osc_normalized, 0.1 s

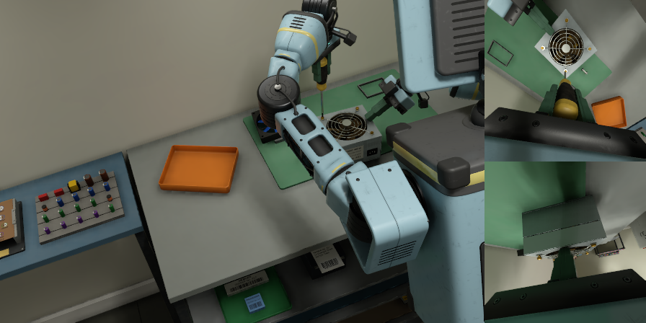R 553 21 113, 3 80 -60, -100 3 0, 0. L 608 145 270, 0 -1 -100, -52 86 -1, 31. Base. Camera -572 575 1235, 69 -10 -71, -26 -96 -13

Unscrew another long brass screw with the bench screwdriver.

[0.000, 0.000, 0.000, 0.000, 0.000, 0.000, 0.99, -0.001, 0.006, -0.005, -0.001, -0.003, -0.281, 1.00, 0.000, 0.000, 0.000]
